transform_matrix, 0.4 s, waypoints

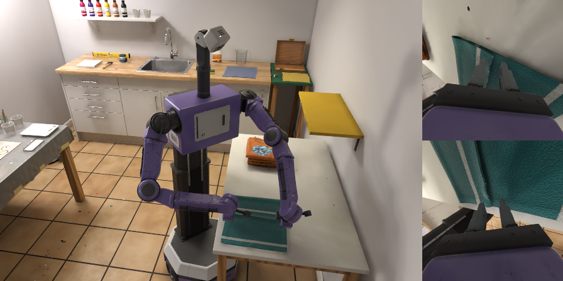R 347 -40 40, -41 36 -84, 63 -55 -55, 31. L 515 155 40, -42 36 -84, 63 -55 -55, 31. Base. Camera 1148 -656 1094, -72 46 -53, 54 84 0
right matrix: 0.658 0.631 -0.411 0.347 0.753 -0.552 0.358 -0.040 0.000 -0.545 -0.838 0.040; gripper: 0.031
left matrix: 0.655 0.630 -0.417 0.515 0.756 -0.548 0.358 0.155 -0.003 -0.550 -0.835 0.040; gripper: 0.031
base: 0.000 0.000 0.000

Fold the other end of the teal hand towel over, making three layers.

right matrix: 0.658 0.721 -0.215 0.396 0.753 -0.632 0.184 -0.090 -0.003 -0.283 -0.959 0.058; gripper: 0.033
left matrix: 0.655 0.725 -0.213 0.567 0.756 -0.627 0.188 0.105 0.003 -0.284 -0.959 0.058; gripper: 0.034
